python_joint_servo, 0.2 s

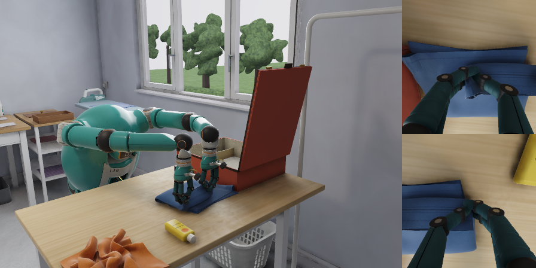R joints 123 31 -80 41 -84 90 -56, 677 -74 52, 0 0 -100, 6 -100 0, 0, tips 0 -4 145, 12 -2 145, -12 9 148. L joints 123 30 -79 40 -85 92 -56, 676 75 56, -1 0 -100, -3 -100 0, 0, tips 0 14 143, 12 9 142, -12 -2 147. Torso joints 334. Base. Camera 1547 -903 624, -66 71 -25, 73 68 -1
right.servo_j([2.149, 0.546, -1.404, 0.723, -1.462, 1.579, -0.986])
right.gripper.move(0.000)
right.move_thumb(0.000, -0.004, 0.145)
right.move_index(0.012, -0.002, 0.145)
right.move_middle(-0.012, 0.009, 0.148)
left.servo_j([2.148, 0.532, -1.375, 0.690, -1.477, 1.612, -0.975])
left.gripper.move(0.000)
left.move_thumb(0.000, 0.014, 0.143)
left.move_index(0.012, 0.009, 0.142)
left.move_middle(-0.012, -0.002, 0.147)
torso.move(0.334)
base.move(0.000, 0.000, 0.000)

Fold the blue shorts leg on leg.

right.servo_j([2.147, 0.541, -1.404, 0.717, -1.462, 1.579, -0.990])
right.move_thumb(0.000, 0.010, 0.138)
right.move_index(0.012, -0.009, 0.142)
right.move_middle(-0.012, -0.005, 0.142)
left.servo_j([2.146, 0.523, -1.375, 0.671, -1.475, 1.613, -0.987])
left.move_thumb(0.000, 0.007, 0.141)
left.move_middle(-0.012, 0.008, 0.142)
